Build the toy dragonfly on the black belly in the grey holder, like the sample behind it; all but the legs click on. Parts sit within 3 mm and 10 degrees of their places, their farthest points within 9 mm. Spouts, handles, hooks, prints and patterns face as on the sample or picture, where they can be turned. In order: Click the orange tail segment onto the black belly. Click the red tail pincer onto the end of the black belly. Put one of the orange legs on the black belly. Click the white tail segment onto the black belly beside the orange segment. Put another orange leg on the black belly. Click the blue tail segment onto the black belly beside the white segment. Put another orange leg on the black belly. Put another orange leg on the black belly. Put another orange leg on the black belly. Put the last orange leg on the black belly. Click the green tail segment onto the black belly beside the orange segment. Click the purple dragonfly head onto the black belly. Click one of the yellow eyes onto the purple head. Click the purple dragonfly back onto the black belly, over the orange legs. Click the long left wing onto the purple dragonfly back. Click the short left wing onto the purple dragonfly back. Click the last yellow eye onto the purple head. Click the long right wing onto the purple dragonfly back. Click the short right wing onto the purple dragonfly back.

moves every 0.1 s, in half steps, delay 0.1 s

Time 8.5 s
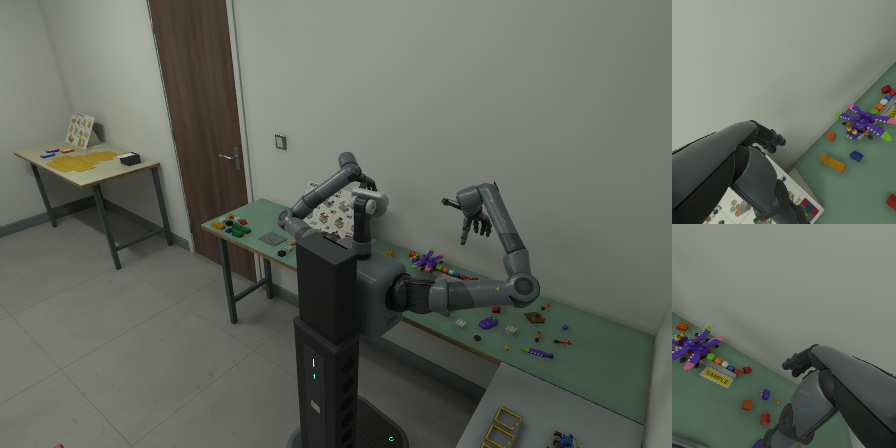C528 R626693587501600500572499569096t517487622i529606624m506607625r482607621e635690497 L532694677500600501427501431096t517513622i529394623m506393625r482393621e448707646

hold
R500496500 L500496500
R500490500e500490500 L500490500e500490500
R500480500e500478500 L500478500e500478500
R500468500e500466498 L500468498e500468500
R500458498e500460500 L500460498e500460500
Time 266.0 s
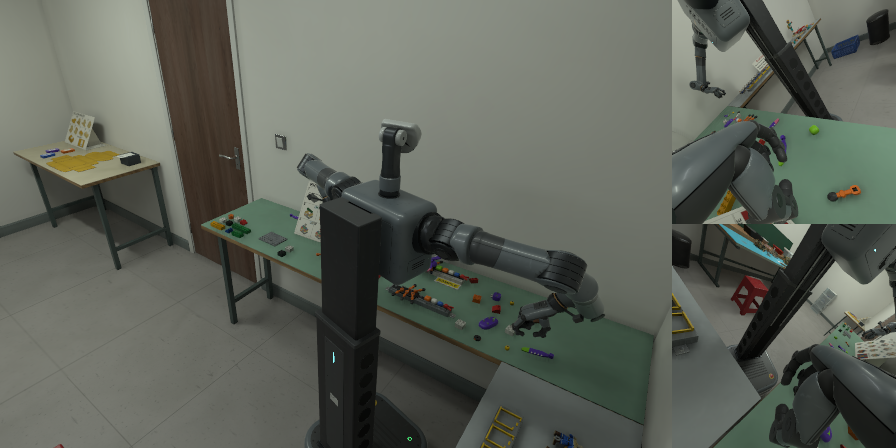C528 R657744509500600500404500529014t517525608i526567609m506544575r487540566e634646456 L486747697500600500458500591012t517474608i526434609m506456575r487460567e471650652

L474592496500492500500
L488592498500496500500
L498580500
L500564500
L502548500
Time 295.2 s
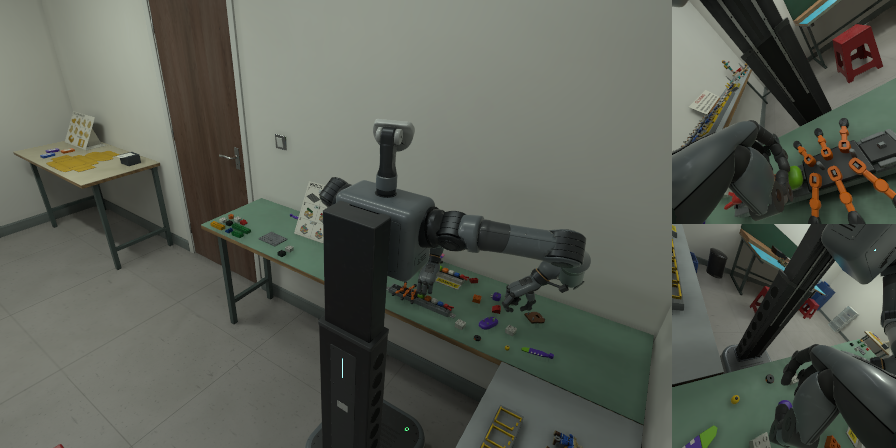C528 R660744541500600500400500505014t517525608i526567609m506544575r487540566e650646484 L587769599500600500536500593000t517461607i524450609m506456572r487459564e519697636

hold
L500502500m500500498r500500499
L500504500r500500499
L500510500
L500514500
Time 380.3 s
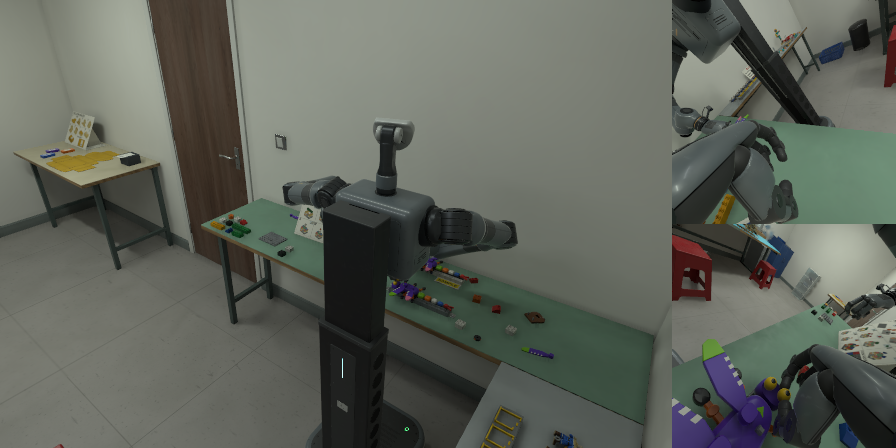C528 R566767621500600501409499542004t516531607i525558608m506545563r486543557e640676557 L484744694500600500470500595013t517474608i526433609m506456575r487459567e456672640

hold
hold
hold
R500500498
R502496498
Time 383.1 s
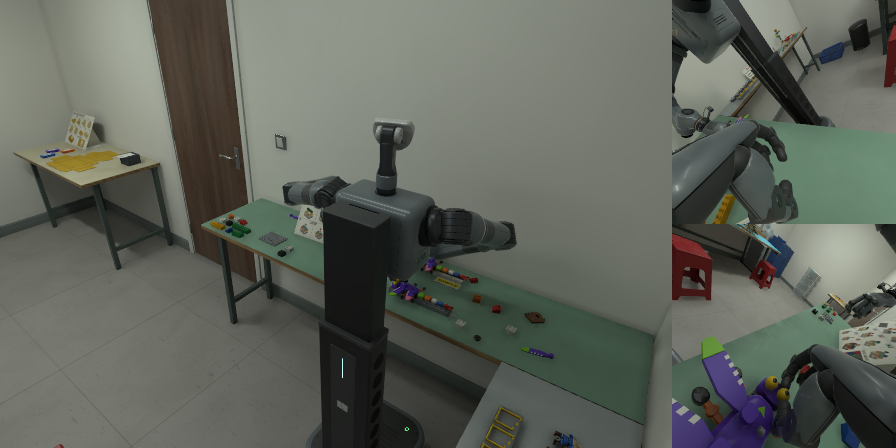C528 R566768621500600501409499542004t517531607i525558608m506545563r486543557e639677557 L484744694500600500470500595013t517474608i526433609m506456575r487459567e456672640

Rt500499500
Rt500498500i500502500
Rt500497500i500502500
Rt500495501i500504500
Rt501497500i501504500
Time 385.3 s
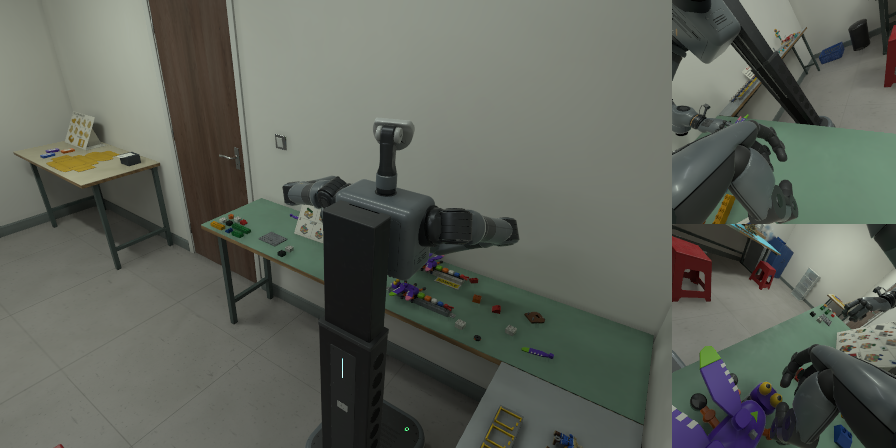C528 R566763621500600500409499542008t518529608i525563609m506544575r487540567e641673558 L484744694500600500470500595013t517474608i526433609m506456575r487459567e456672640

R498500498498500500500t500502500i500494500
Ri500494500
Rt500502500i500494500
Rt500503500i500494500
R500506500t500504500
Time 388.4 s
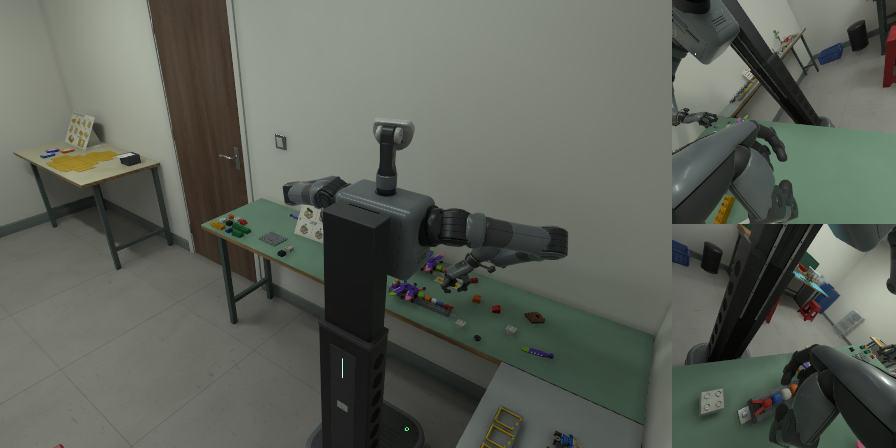C528 R618753578500600501400500496014t517525608i526568609m506544575r487540567e657659514 L484744694500600500471500596013t517474608i526433609m506456575r487459567e456672640

R611502415498472500500
R609502415498472500500
R609502415500472500500
R609500415500472500500
R611500413498472500500
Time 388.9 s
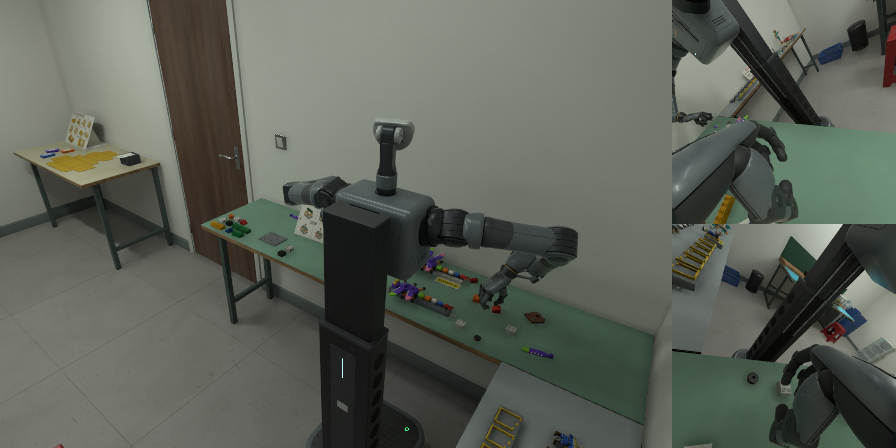C528 R647753555499600501404500471014t517525608i526568609m506544575r487540567e656652501 L484744694500600500471500596013t517474608i526433609m506456575r487459567e456672640

R611502413498470498500e498484490
R611504415500470498500
R609506417500472498500
R605522417498474500500
R597542425498474500500
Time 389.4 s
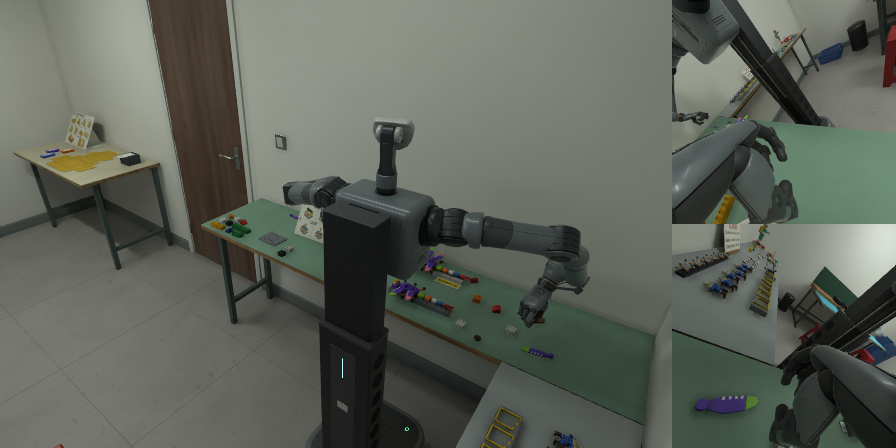C528 R676754532499600500415500447014t517525608i526568609m506544575r487540567e655650497 L484744694500600500471500596013t517474608i526433609m506456575r487459567e456672640

R571566443500480498500
R546580463500488498500
R524576482498494498500
R510562494
R502540500500498496500
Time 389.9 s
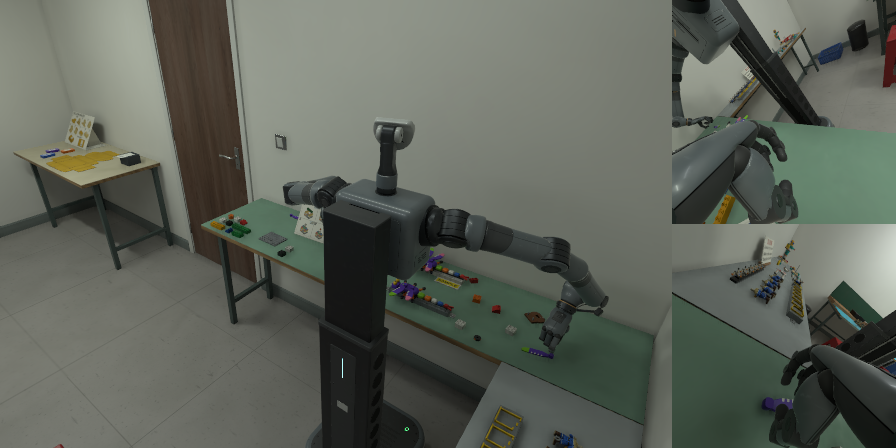C528 R690771521499600500422499437014t517525608i526568609m506544575r487540567e655664505 L484744694500600500471500596013t517474608i526433609m506456575r487459567e456672640

R500520500
R500506500
hold
hold
R498510500500498500500
R494520498500496500500
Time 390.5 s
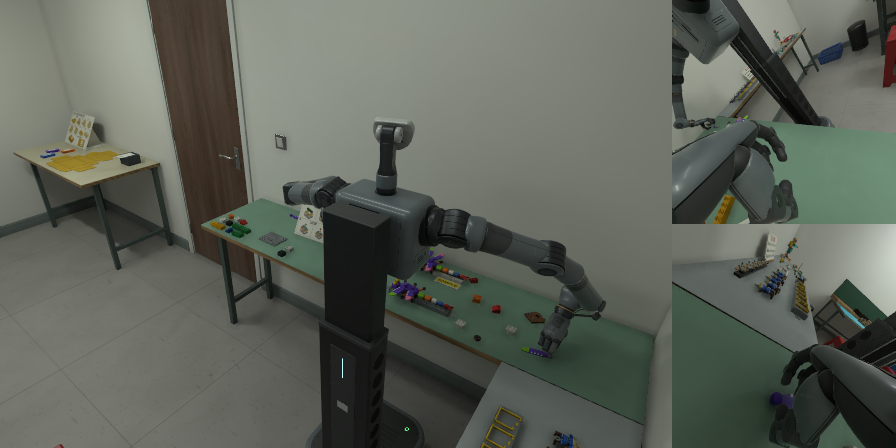C528 R690775520500600500423500436014t517525608i526568609m506544575r487540567e655668507 L484744694500600500471500596013t517474608i526433609m506456575r487459567e456672640

R494522498
R498518500
R500514500
R500512500
R500510500
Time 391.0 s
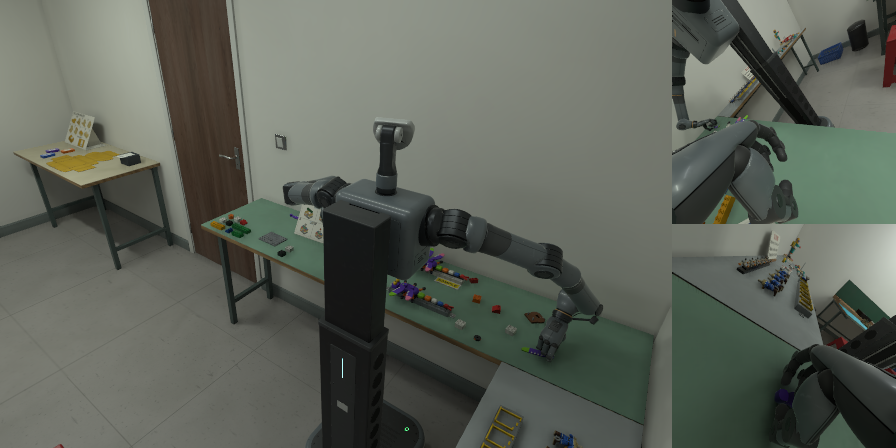C528 R689779520500600499424500435014t517525608i526568609m506544575r487540567e654672509 L484744694500600500471500596013t517474608i526433609m506456575r487459567e456672640

R500508500
R500506500
hold
hold
R500496500t500502500i500497500
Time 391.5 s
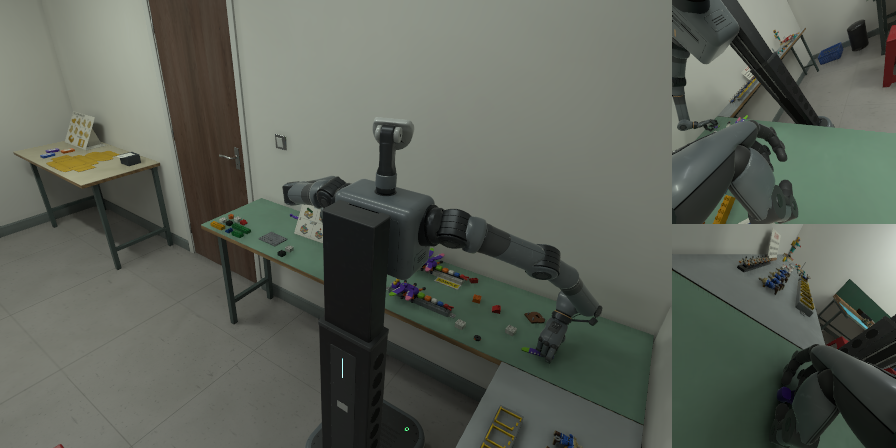C528 R689781520500600499424500435014t517525607i526568609m506544575r487540567e653673509 L484744694500600500471500596013t517474608i526433609m506456575r487459567e456672640

R500488500t500505500i500495500
R500488500
Ri500495500
Ri500495500
Ri500495500
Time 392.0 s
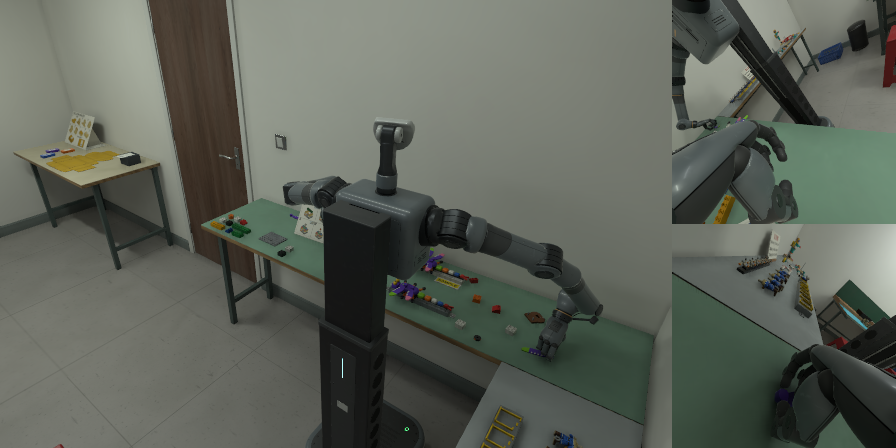C528 R689779520500600500424500435007t518530607i525563609m506544575r487540567e654671508 L484744694500600500471500596013t517474608i526433609m506456575r487459567e456672640

R500500500t500501500i500495500
Rt500502500i500495500
Rt500500499i500499499
Rt501504498i500496497m500500498r500500498
R500500500t501507496i500494495m500500497r500500497
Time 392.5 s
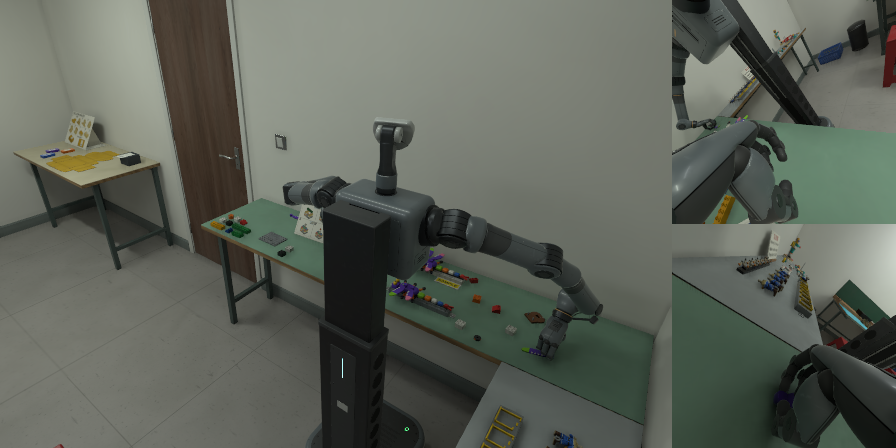C528 R689779520500600500424500435004t517530607i525557609m506544575r487540567e654671508 L484744694500600500471500596013t517474608i526433609m506456575r487459567e456672640

Rt501508497i499493496
R500496500t501510497i499491496m500500497r500500497
R500472500m500500497r500500497
R498444502m500500497
R488418508500506500500m500500497r500500497
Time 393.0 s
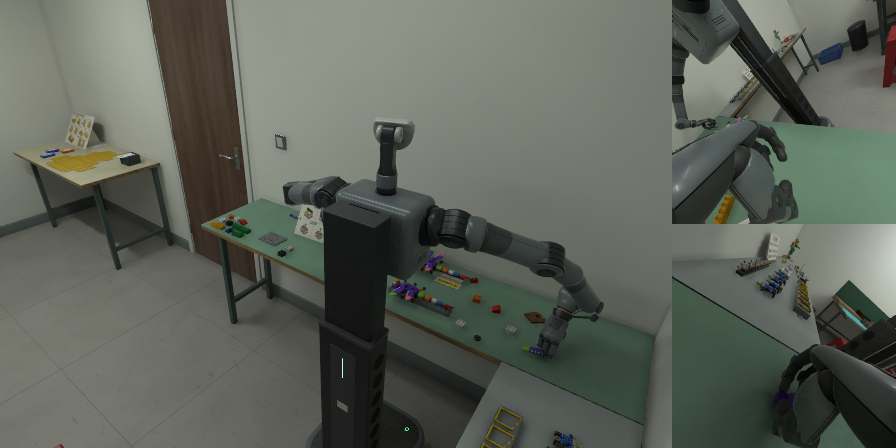C528 R689773521500600500424500435003t517531608i525557609m506544569r487541562e655666505 L484744694500600500471500596013t517474608i526433609m506456575r487459567e456672640

R472406520500512502500
R447412543500522502500m500500497r500500497
R421430563500532500500e498446470
R405458577500540500500m500500497r500501498e498468482 L500500500
R395482583500544502500e500486494
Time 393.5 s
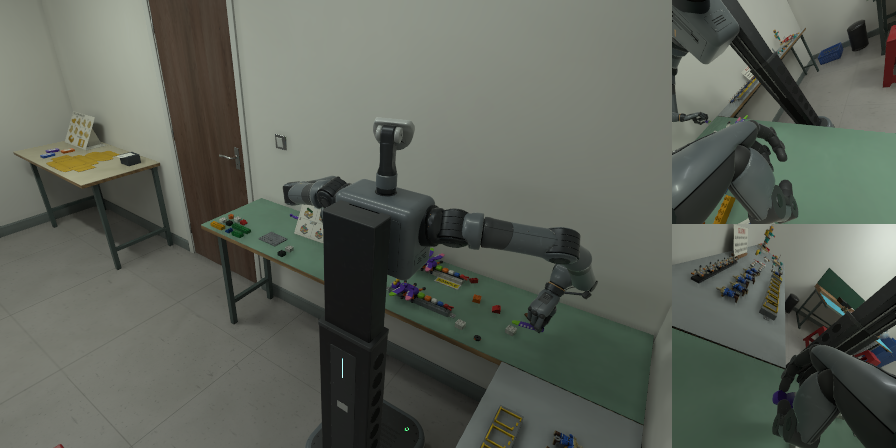C528 R676754531501600500413501450003t517531608i525557609m506544566r487541558e655651497 L484744694500600500471500596013t517474608i526433609m506456575r487459567e456672640

R393496587500546502500e500498500
R393502587500546502500m500501499r500501499e502504506
R393502585500546502500
R391500585500546502500
R391500587502546502500
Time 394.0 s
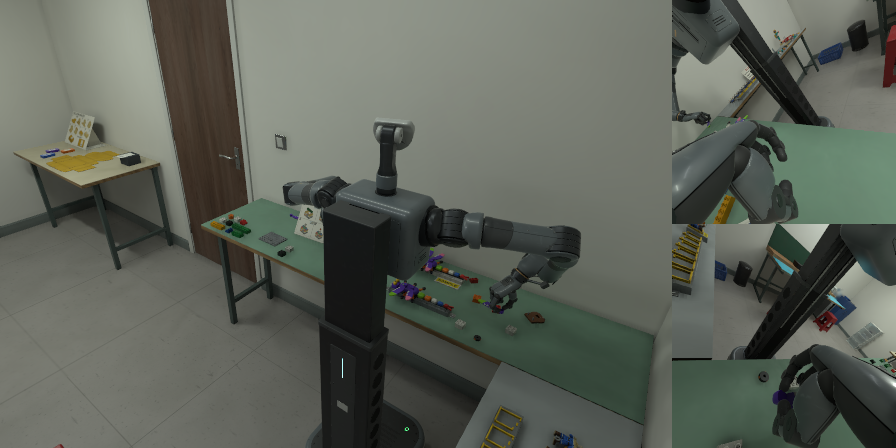C528 R648753554501600499401501489003t517531608i525557609m506545564r487542557e655650497 L484744694500600500471500596013t517474608i526433609m506456575r487459567e456672640

R391502587502546502500
R393502585500546502500
R393500585500546500500
R391500587502546500500e507520546
R391500587502546500500e507520560
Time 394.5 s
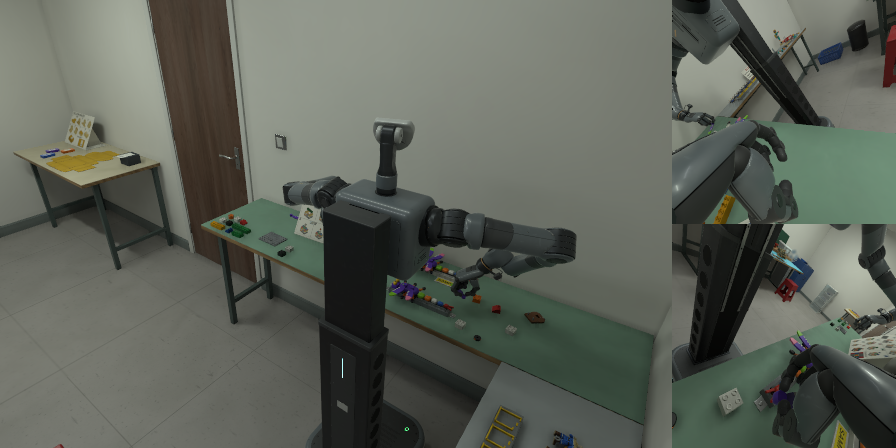C528 R620753577501600499405501531003t517531608i525557609m506545564r487542557e656655503 L484744694500600500471500596013t517474608i526433609m506456575r487459567e456672640

R393502585502546500500e507512576
R395502583502544500500e503504598
R415500569502536502500
R435502553500528502500
R447502543500524500500
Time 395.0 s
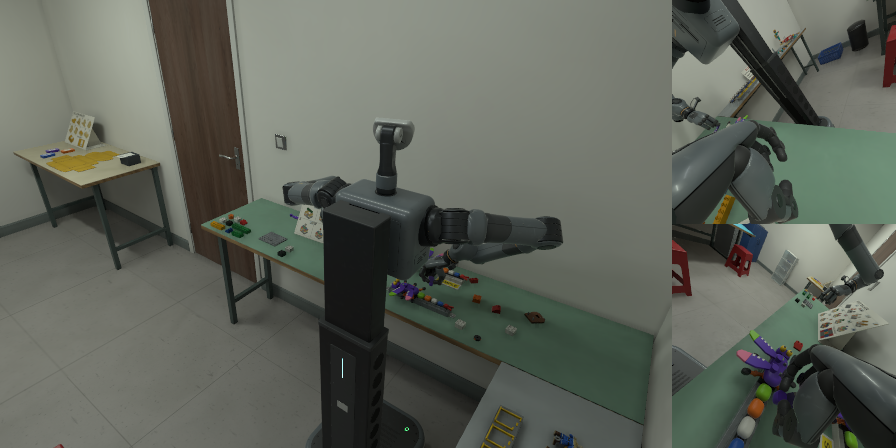C528 R594753597500600499422500563003t517531608i525557609m506545564r487542557e658656524 L484744694500600500471500596013t517474608i526433609m506456575r487459567e455672640

R450502539500520498500e477454608
R458502531500516500500e481484568
R460502522500512502500e494552500
R470504518500510502500e501612440
R482504518502510500500e491628426
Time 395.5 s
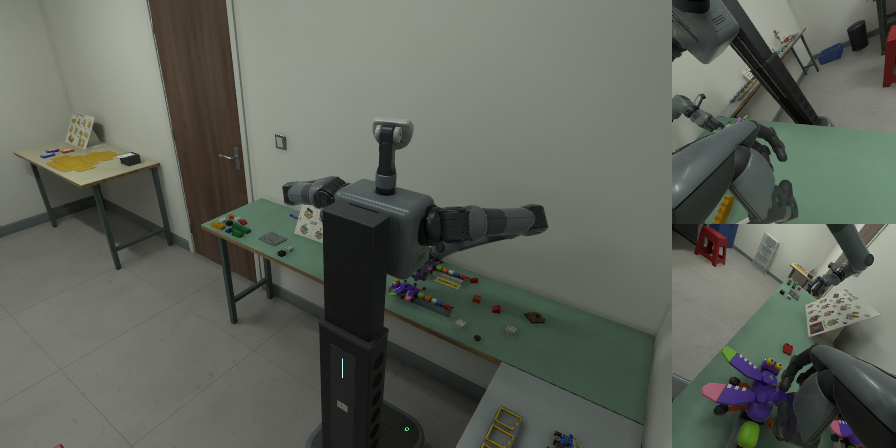C528 R582754606499600499432500574003t517531608i525557609m506545564r487542557e654655542 L484745694500600500471500596013t517474608i526433609m506456575r487459567e456672640

R486504518502512498500e477614440
R480504520502512498500e467600456
R476512522500512498500e464588470
R476524520500510500500e458578481
R484526514502506500500e466558486
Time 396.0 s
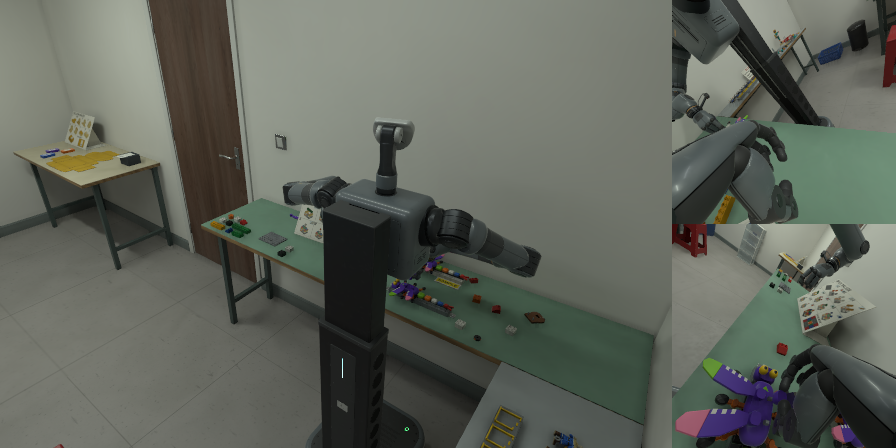C528 R577756611500600499441501581003t517531608i525557609m506545564r487542557e648684528 L484744694500600500471500596013t517474608i526433609m506456575r487459567e456672640

R494518504e478534488 Le498492502
Re490514492
R500502500
hold
R498500500
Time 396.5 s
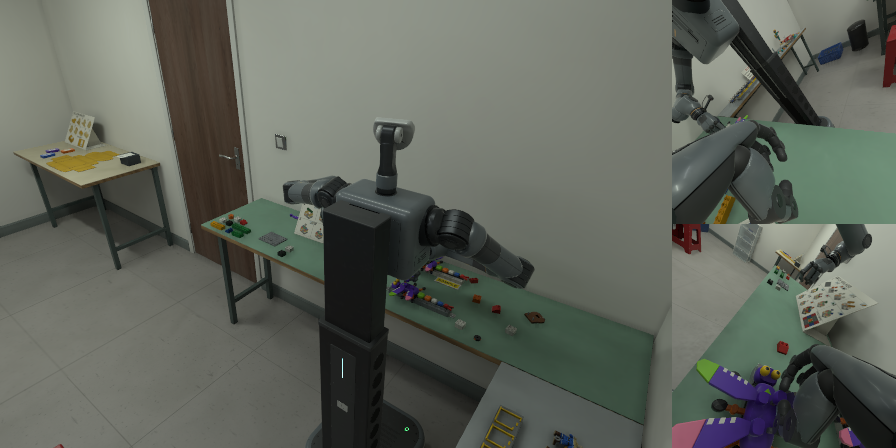C528 R576760613500600500442500582003t517531608i525557609m506545564r487542557e643692525 L484744694500600500471500596013t517474608i526433609m506456575r487459567e456671640

hold
R502500498
R504504498e496508490
R504508498e490516486
R502508498e488516488
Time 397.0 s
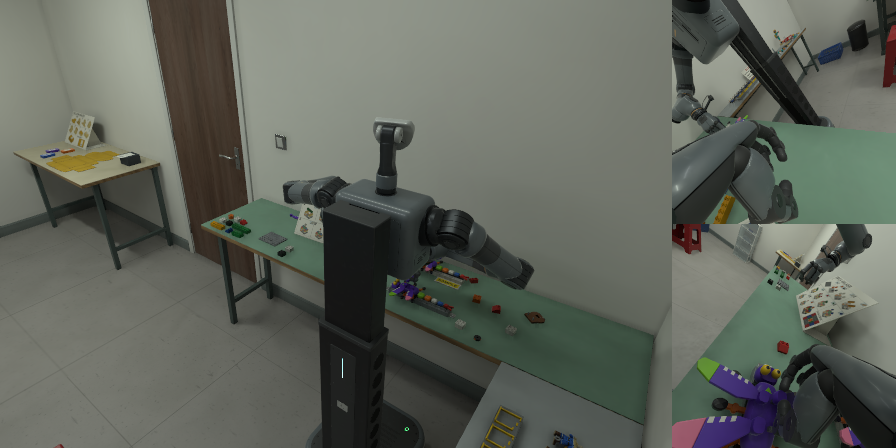C528 R576761612500600500442500582003t517531608i525557609m506545564r487542557e642693525 L484744694500600500471500596013t517474608i526433609m506456575r487459567e456671640

R500508500e488516492
R500506504e488516494
R500508506e488516496
R500506506e486514496
R500506502e486514492
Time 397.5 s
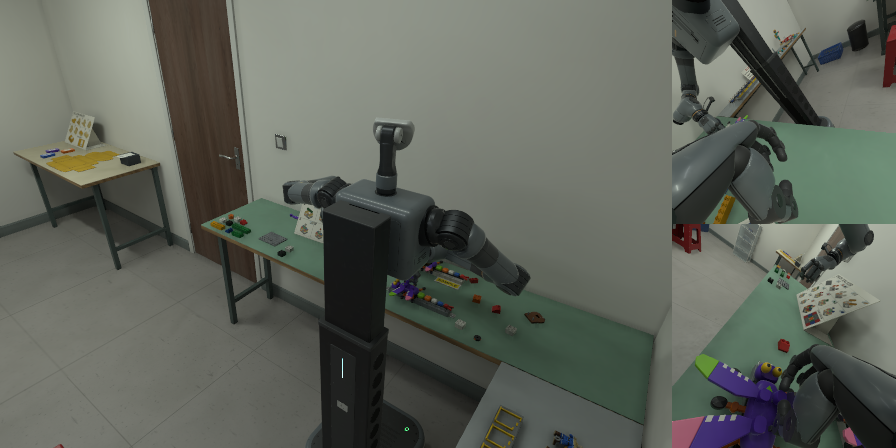C528 R576763613500600500442500582003t517531608i525557609m506545564r487542557e639697523 L484744694500600500471500596013t517474608i526433609m506456575r487459567e455671640

R500504500e488514490
R500506498e488514490
Re488514490
R500502500
hold
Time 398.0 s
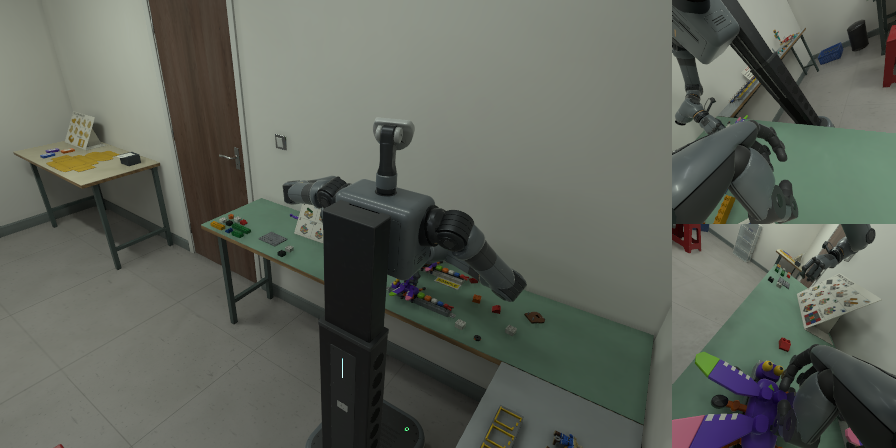C528 R576764613500600500442500582003t517531608i525557609m506545564r487542557e636701520 L484744694500600500471500596013t517474608i526433609m506456575r487459567e456671640

hold
Rt502506497i500494496
Rt501501499i500498499
Rt500499500i500501500
Rt500498500i500502500
Rt499498500i500503500
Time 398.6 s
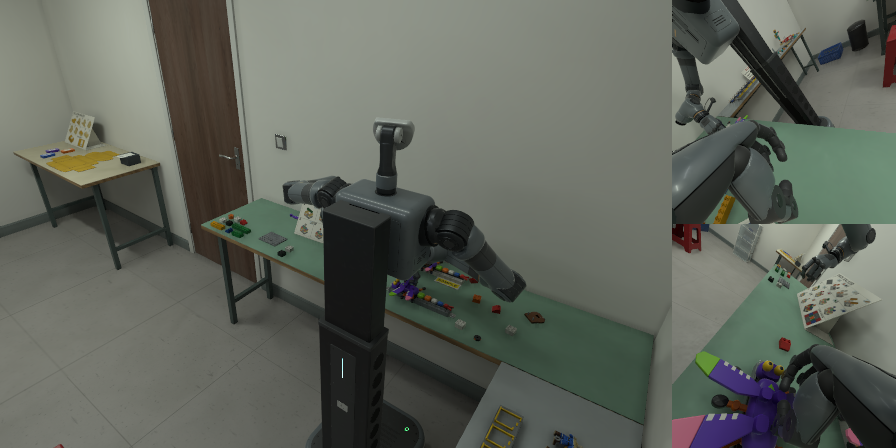C528 R576764613500600500442500582004t517531608i525557609m506545564r487542557e635701520 L484744694500600500471500596013t517474608i526433609m506456575r487459567e456671640

R500500500t500497500i501503500
Rt500495500i501507500m500499504r500499504
Rt500498500m500500506r500498506
Rt500499500m500500506r500498508
Rm500500506
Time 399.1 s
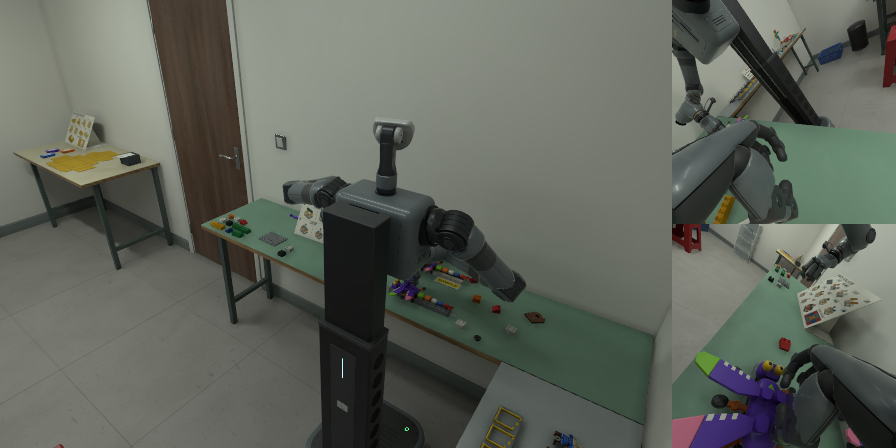C528 R576764613500600500442500582012t517526608i526565609m506544568r487541561e635701520 L484744694500600500471500596013t517474608i526433609m506456575r487459567e456671640

Rm500500505r500500504
R500498500m500499504e492506494
R500494500e488512492
R500488500r500500501e490510490
R498484500m500500501e494508494
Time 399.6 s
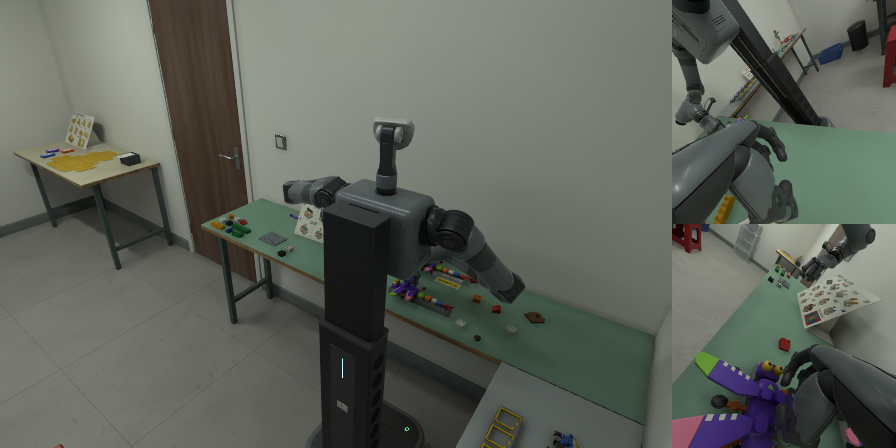C528 R576763613500600500442500582012t517527608i526566609m506544574r487540566e634702519 L484744694500600500471500596013t517474608i526433609m506456575r487459567e456671640

R500488500e496504496
hold
hold
R500500498t500501500i500498499
Rt500505500i499494499
R502500496
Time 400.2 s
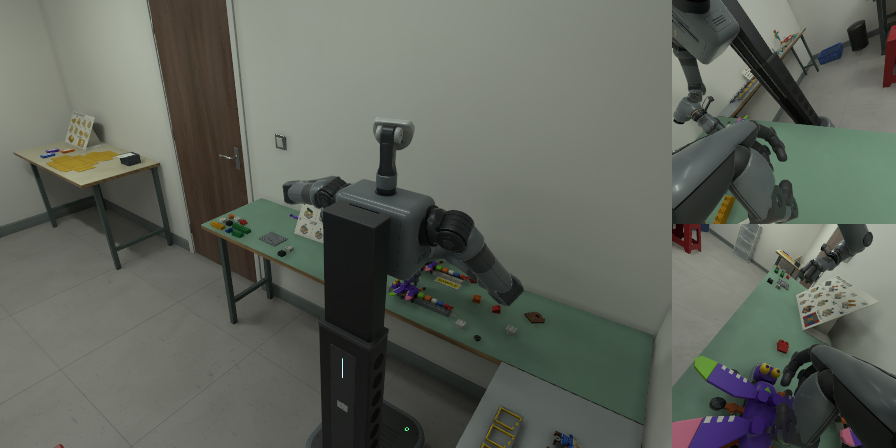C528 R576761613500600500442500582011t517527608i526566609m506544575r487540567e633704518 L484744694500600500471500596013t517474608i526433609m506456575r487459567e456671640

R502500496
R502502496i499496500
Ri499496500
R500502498t500501500i499496500
R500504498t500503500i499495500
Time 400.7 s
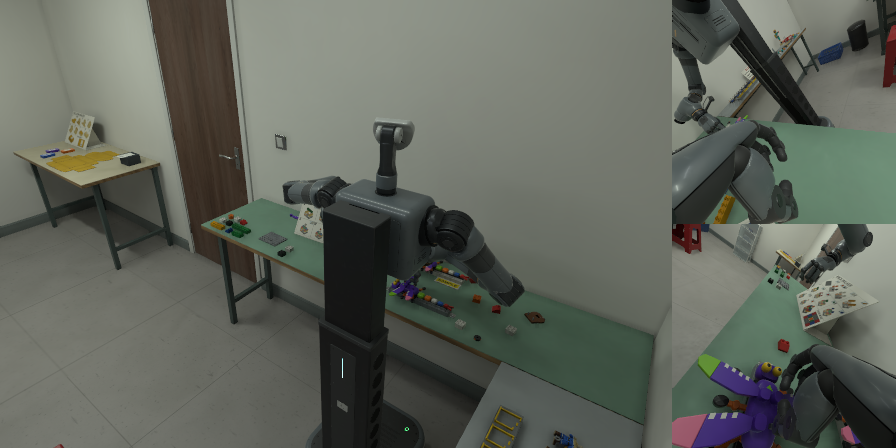C528 R577762612500600500442500582003t517532608i525558609m506544575r487540567e633703517 L484744694500600500471500596013t517474608i526433609m506456575r487459567e456671640

R500508500t500504500
R500512500t500504500i499496500
R498516500t500504500i499496500
R498516498t500499500i500499500
Rt501504498i500498499m500500499r500500499
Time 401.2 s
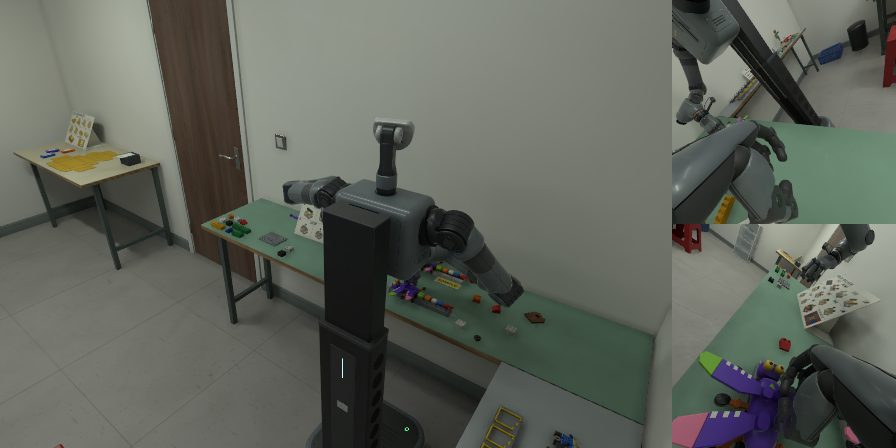C528 R577763612500600500442500582000t517534608i524552608m506544575r487540567e633704517 L484744694500600500471500596013t517474608i526433609m506456575r487459567e456671640

R502514496498500500500t502508496i500496498m500500497r500500497
Rt502511495i499494497
Rm500500497r500500497
Rt502510496m500500497r500500497
R498516500m500500497r500500497
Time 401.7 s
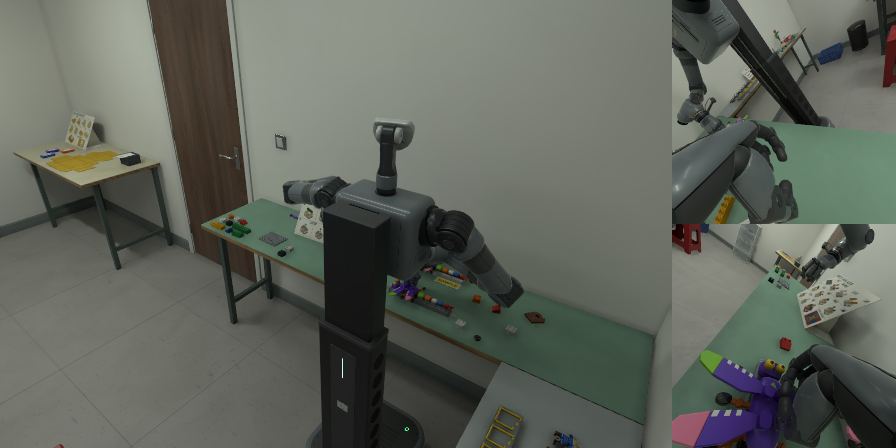C528 R577764612499600500442499582000t517536607i524548605m506544572r487540564e633704517 L484744693500600500471500596013t517474608i526433609m506456575r487459567e456671640

R498524500m500500497r500500497
R498530498i500497500m500500497r500500497
R498534498m500500497
R498534496m500500497r500501497
Rm500500497
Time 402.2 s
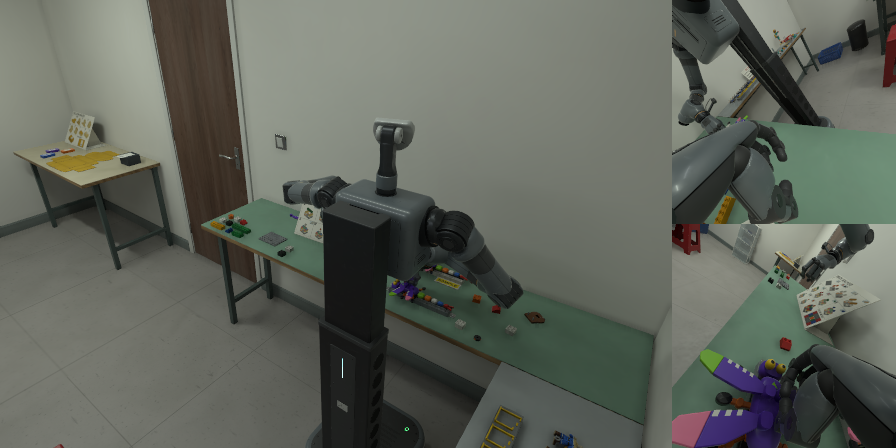C528 R577765612499600501442498582000t516534607i524547603m506544567r487540559e632704517 L484744693500600500471500596013t517474608i526433609m506456575r487459567e456671640

hold
hold
R500506496m500501499r500501499
R500476496498496498500t502506498i500504503m500500501r500501502
R498438498500480498500t501497500i501513504m500500506r500499505e526474516
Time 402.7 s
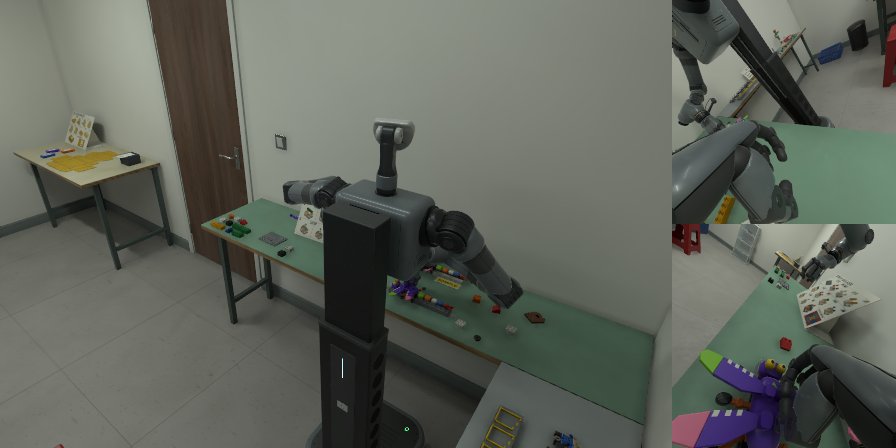C528 R577765612499600500442499582000t516535607i524547604m506544564r487541557e632704517 L484744693500600500471500596013t517474608i526433609m506456575r487459567e456671640

R498412500502462500500t501489501i502519503m500501508r500499505
R502436498500444500500t500487502m500501507r500499506
R502472498500432500500t500491501i501510501m500500506r500500506 L502500500
R502494502500432500500
R500500502500438502500
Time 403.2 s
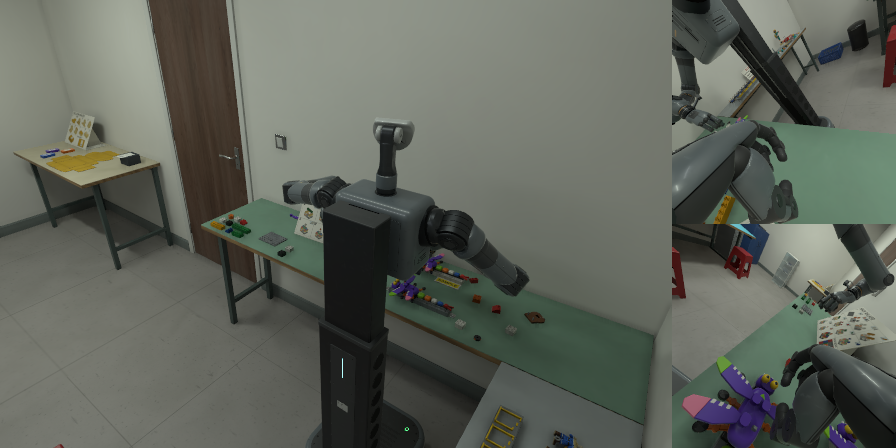C528 R576750611500600500416500554013t517526608i526566609m506544573r487541564e639697524 L484744694500600500470500596013t517474608i526433609m506456575r487459567e455671640

R500500500500452500500r500500501
R500500498500466500500
R500498498500482500500
R500500500
R500500500500498500500
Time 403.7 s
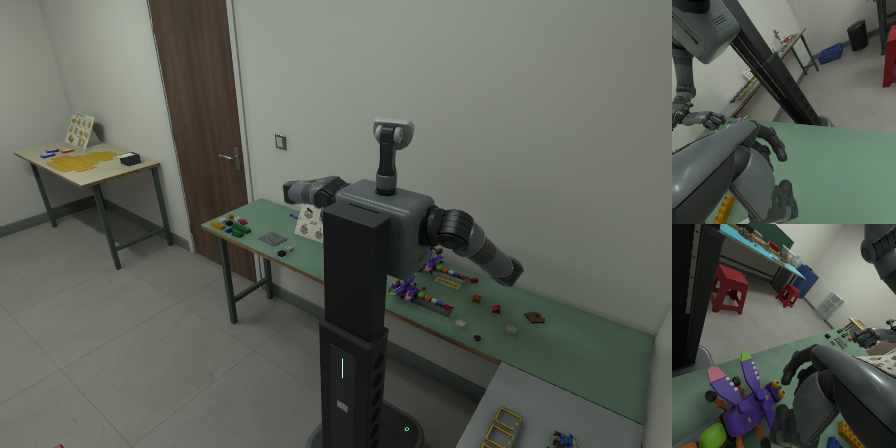C528 R576750612499600500402500517015t517525608i526568609m506544575r487541567e638696533 L484744694500600500471500596013t517474608i526433609m506456575r487459567e456671640

L500500498
hold
hold
L498500500
B500500503
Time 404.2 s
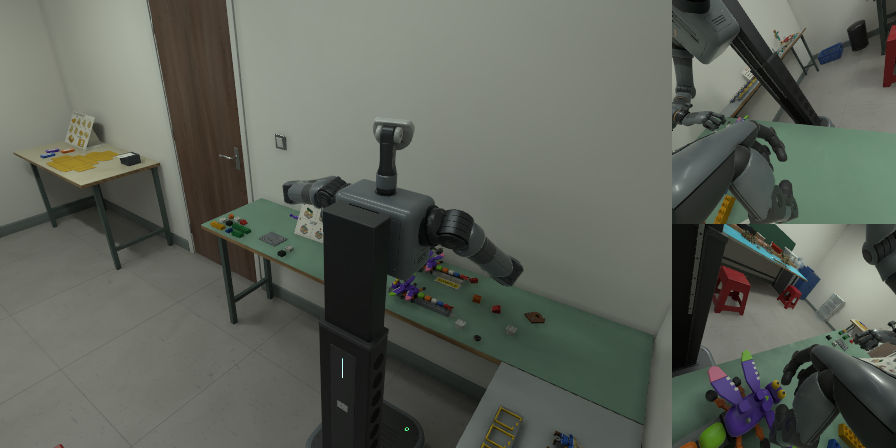C528 R576750612499600500401499517015t517525608i526568609m506544575r487541567e638696533 L484744694500600500471500596013t517474608i526433609m506456575r487459567e456671640

L500500500 B500500509
B500500517
B500500526
R498500502 L496500500 B500500532
L496500500500498500500 B500500538
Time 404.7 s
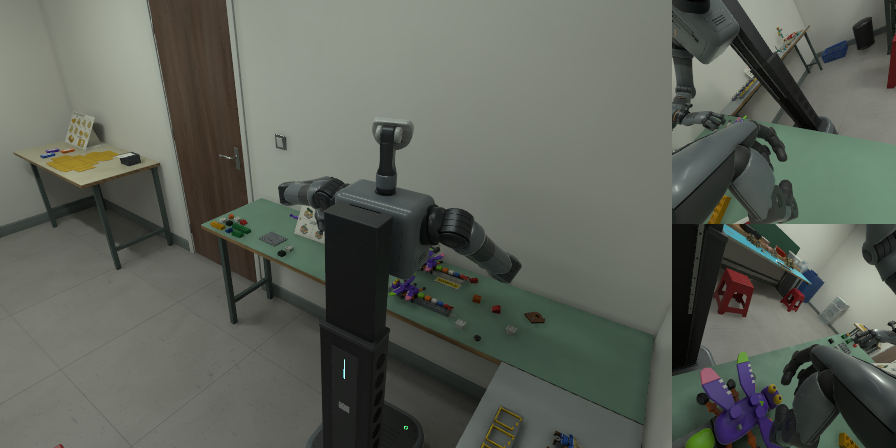C528 R572750614499600500401499511015t517525608i526568609m506544575r487541567e638696538 L476744691500600500466500594013t517474608i526433609m506456575r487459567e451671637

R498500500 B500500543
B500500550
B500500555
L498500498 B500500560
R498500500 B500500564
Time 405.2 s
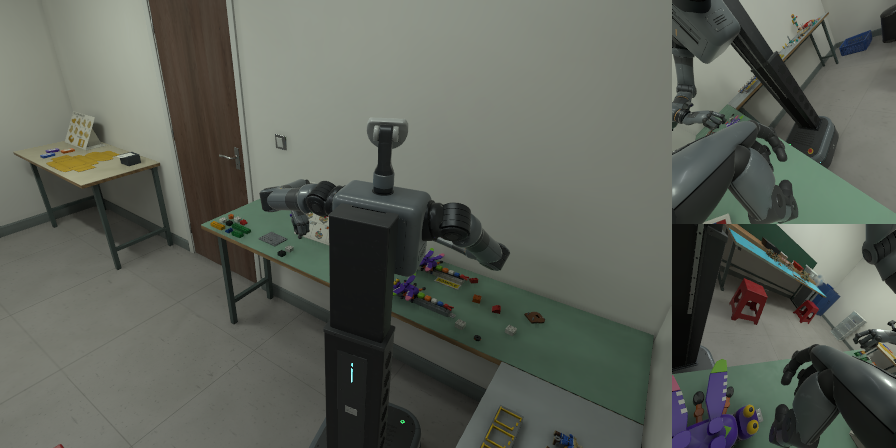C528 R557750621499600500400499493015t517525608i526568609m506544575r487541567e636696557 L448744679500600500449500586013t517474608i526433609m506456575r487459567e435671622

B500500569
B500500574
B500500578
L498500498 B500500581
B500500582
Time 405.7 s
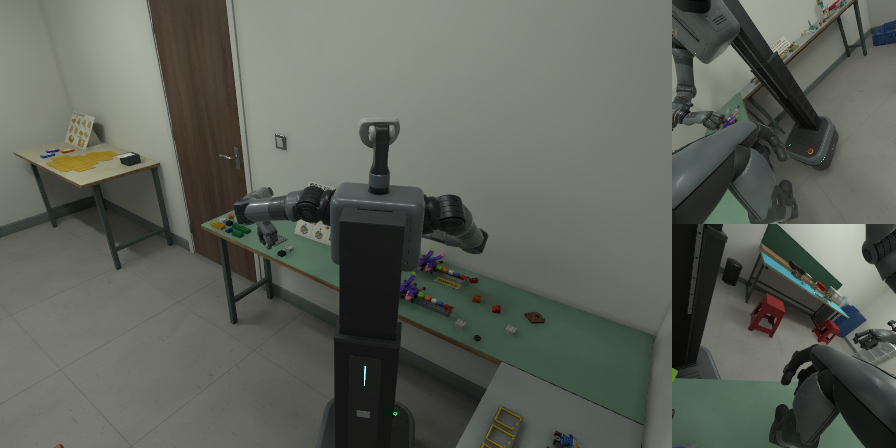C528 R533750625500600500406499467015t517525608i526568609m506544575r487541567e626696583 L413744652500600500428500569013t517474608i526433609m506456575r487459567e415671595

B500500584
B500500586
B500500587
B500500588
B500500587
